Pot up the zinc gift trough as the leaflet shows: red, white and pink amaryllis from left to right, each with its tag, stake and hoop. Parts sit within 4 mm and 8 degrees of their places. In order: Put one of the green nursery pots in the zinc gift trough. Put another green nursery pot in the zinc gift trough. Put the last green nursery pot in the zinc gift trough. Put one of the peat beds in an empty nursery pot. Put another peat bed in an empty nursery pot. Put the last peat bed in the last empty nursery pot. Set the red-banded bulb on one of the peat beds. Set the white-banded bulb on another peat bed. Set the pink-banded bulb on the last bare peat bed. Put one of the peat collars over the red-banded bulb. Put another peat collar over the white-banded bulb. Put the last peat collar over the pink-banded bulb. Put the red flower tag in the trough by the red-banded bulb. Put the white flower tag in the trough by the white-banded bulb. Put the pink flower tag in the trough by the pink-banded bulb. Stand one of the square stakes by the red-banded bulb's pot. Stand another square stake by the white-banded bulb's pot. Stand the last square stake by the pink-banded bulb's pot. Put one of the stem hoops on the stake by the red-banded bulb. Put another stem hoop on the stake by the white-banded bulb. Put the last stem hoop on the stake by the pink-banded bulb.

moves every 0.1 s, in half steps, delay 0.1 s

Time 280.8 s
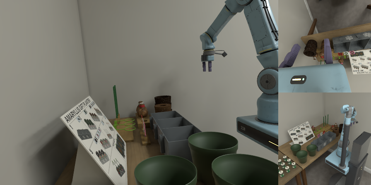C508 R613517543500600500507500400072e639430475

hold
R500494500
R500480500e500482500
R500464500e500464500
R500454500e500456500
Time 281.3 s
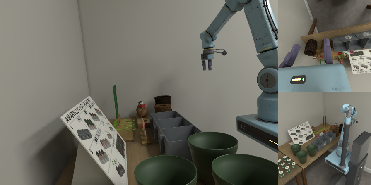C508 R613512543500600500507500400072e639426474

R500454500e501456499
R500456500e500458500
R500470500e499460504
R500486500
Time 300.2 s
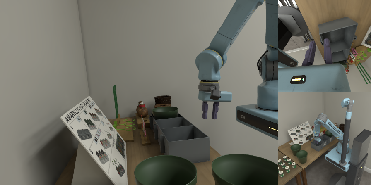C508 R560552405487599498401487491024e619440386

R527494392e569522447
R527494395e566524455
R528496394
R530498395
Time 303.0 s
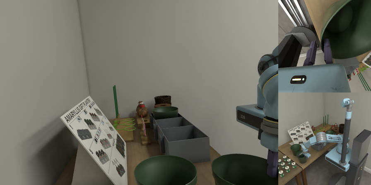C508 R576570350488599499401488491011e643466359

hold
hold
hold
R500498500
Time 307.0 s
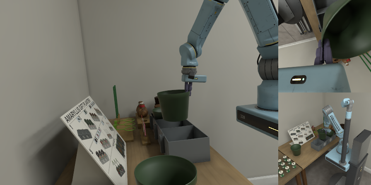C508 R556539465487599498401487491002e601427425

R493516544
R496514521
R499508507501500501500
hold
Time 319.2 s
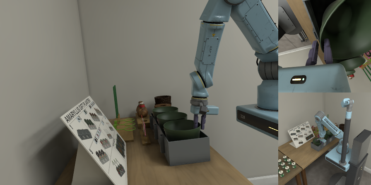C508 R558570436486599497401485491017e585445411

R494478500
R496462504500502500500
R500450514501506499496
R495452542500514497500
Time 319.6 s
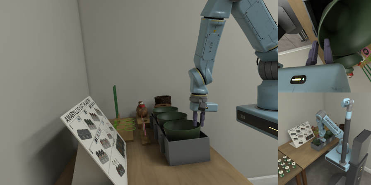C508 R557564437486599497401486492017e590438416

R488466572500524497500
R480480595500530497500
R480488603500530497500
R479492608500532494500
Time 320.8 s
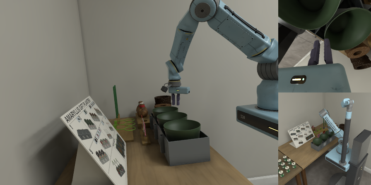C508 R545555501495600502417494556013e569452444

R479496608499532496500
R477498606497532497500
R479498608499534499500
R480500606499532499500
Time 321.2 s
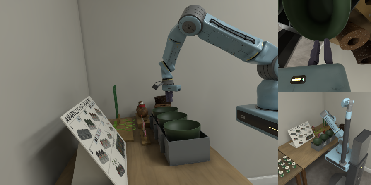C508 R541554524498600501434498575013e562462459

R480504603499530499500
R483510589499526499500
R487514571497522500500
R489516548497516500500
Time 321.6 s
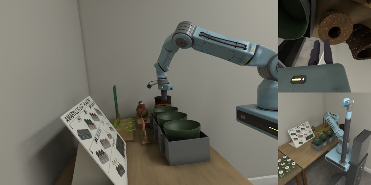C508 R537555545500600500451500587013e560473475

R493516527500510500500
R497510509
hold
hold
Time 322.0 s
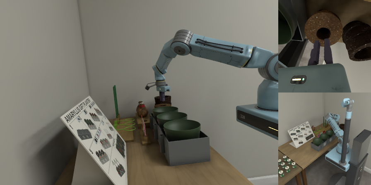C508 R536558550500600499457500590013e559477479

R499508501500500500500
R497518503
R496532504
R497540503
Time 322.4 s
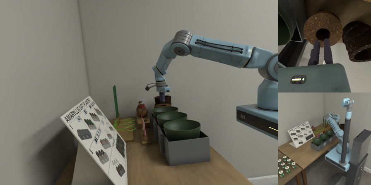C508 R536560551500600500457500590013e559479480

R499536501
R499524501500502500510
R500512500
hold
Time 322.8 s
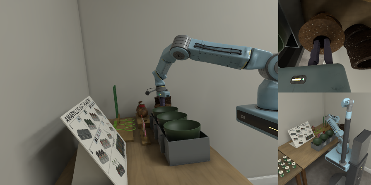C508 R535567551500600499458501591018e558483481

hold
R500498500
R500490500
R500476500e501492493
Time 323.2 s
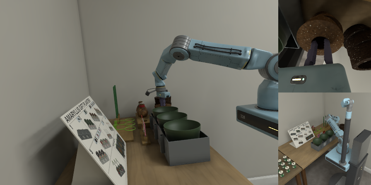C508 R535567551500600499458501591020e558483481

R500458500
R500446500
R500452500
R500468500
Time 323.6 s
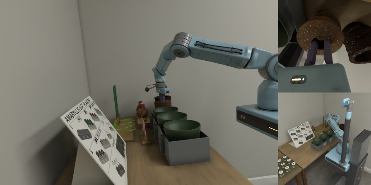C508 R535557551500600500458500591020e559477479

R500486500
R499494501
hold
hold
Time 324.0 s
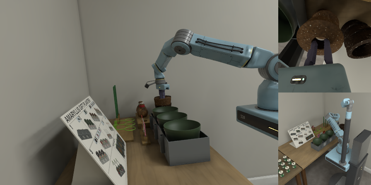C508 R535555551500600500458500591020e560476479

R500492497
R500480492
R501466476
R502462458
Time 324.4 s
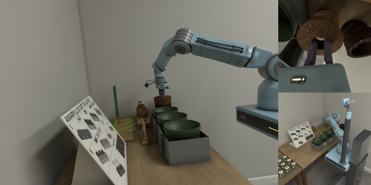C508 R535552550500600500458500591020e560473476

R505464432
R507472412
R507482401
R504492398e506470408
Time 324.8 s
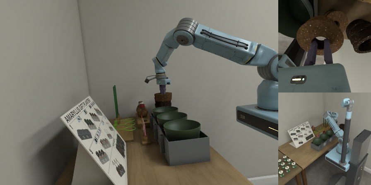C508 R536545534500600500458500591020e562463460

R504498398
R506500394
R507500398
R506502397
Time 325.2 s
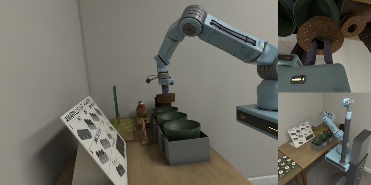C508 R537544511500600500458500591020e565458441

R504502395
R506502397
R506502397500498500500e532492416
R507502395e534494416
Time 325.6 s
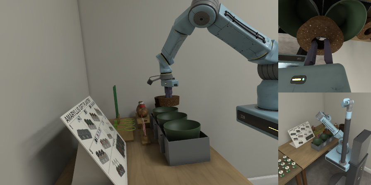C508 R538545489500600500458500591020e571455422

R507502395e537496419
R506502400
R506504397
R506506397
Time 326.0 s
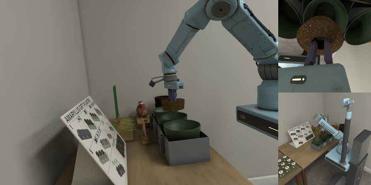C508 R540545466500600500457500590020e580454405

R506508400
R506510402
R505514418
R503518433
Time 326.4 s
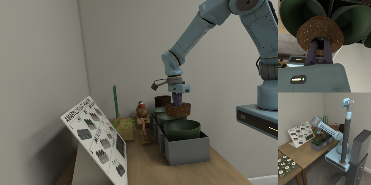C508 R541548444500600500457500590020e589456391

R502518458
R501516479
R500508492
hold
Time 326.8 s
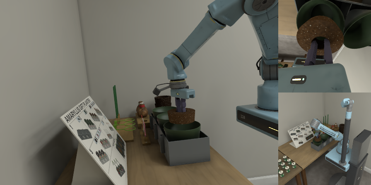C508 R541551436500600500457500590020e590458387

hold
hold
R499510501499500499500
R499522501496500499500
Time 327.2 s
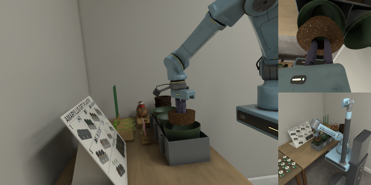C508 R541551436500600500457500590020e590458387

R499538501496500499500
R500554503494500497500
R501572501493500496500e458546506
R500580500490500496500e453554508
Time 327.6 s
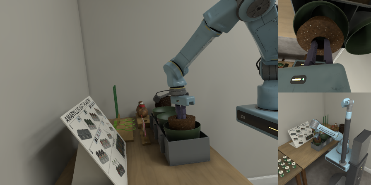C508 R541559436502600496457504590020e585462388

R500572497491500497500
R500562500494500497500
R500550500
R501542499
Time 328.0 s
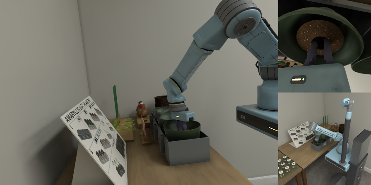C508 R541577436505599491458510590020e575475390

R501532499
R500522500
R500512503
hold
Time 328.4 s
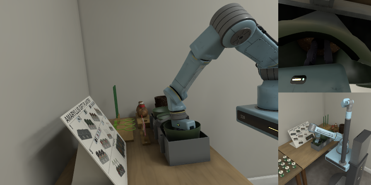C508 R541583436505599491458510590020e573479390

hold
R500498500500500500490
R500498500500500500490
hold
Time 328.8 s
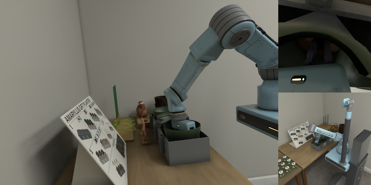C508 R541584436505599491458510590013e573479390

hold
hold
hold
R500490500
R500478500500500500503
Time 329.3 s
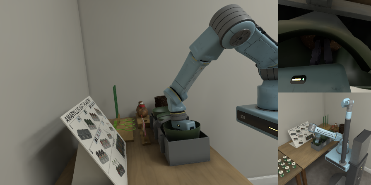C508 R541583436505599491458510590010e573479390

R500458500501500501500
R500440500506500503500
R499420501510500504500
R499414507513500507500
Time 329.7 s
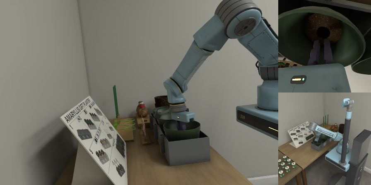C508 R541570436503600495457506590013e580469388

R497424525510500504500
R498442548e503466523
R495462576e478478546
R494476595
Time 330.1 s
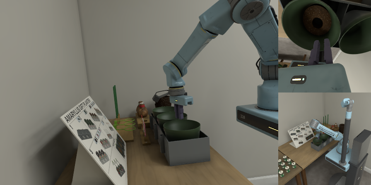C508 R541556447501600499457501590013e582461393

R496488602
R496494605
R494498606
R494500603
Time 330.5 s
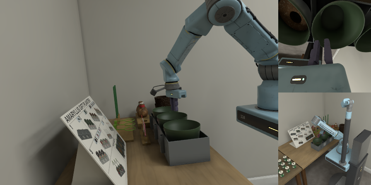C508 R540554469501600499457501590013e572459410

R494500603
R494500606
R496502605
R496502605e468518581
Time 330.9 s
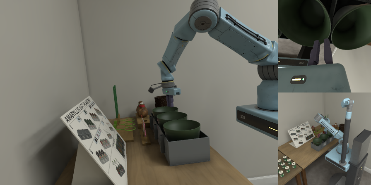C508 R538555492501600499457501590013e564461429

R494500606e471522581
R494500606
R494502603
R496502602501500501500
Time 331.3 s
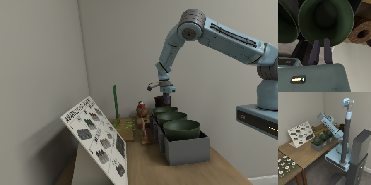C508 R537555516501600499457501590013e559466448

R496506602
R496510605
R494520603
R494530595
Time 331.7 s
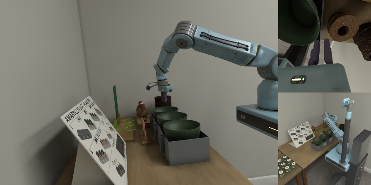C508 R536557538500600499457501590013e558473468

R497540572
R499544550
R499538527
R497526511
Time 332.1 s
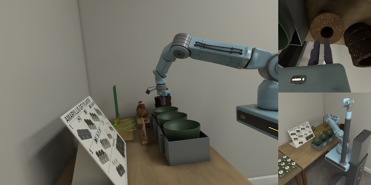C508 R536566550500600499457501590013e557482480

R499512501
hold
hold
hold
R500510503e496512499
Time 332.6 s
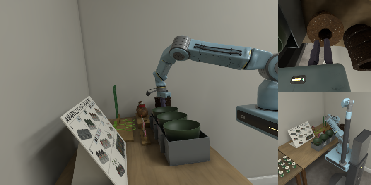C508 R536567551500600499457501590013e557483480

R500520506
R499532510
R500538514
R500536508
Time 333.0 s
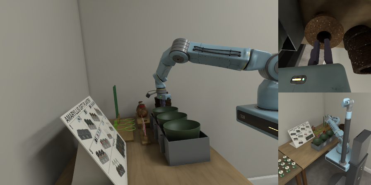C508 R536573552500600499457501590013e556489482

R500524503500502500510
R501512499
R500504500
hold
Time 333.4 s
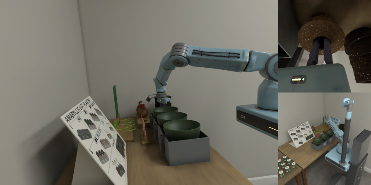C508 R536577553500600499458501591020e556491483

R500498500
R500488500
R500476500
R500458500
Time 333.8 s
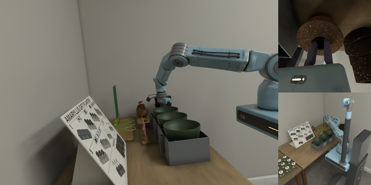C508 R536576553500600499458501591020e556489483

R500446500
R500450500
R500470500
R500486500
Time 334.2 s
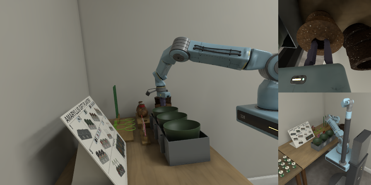C508 R536566553500600499458501591020e558483481

hold
hold
hold
R500490500
R500476497
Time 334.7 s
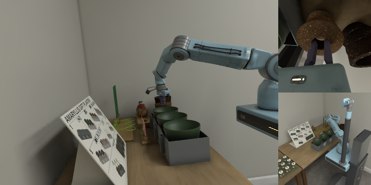C508 R536565553500600499458501591020e558482481

R500454492
R501436482
R501426459e509448453
R501426436e509442431
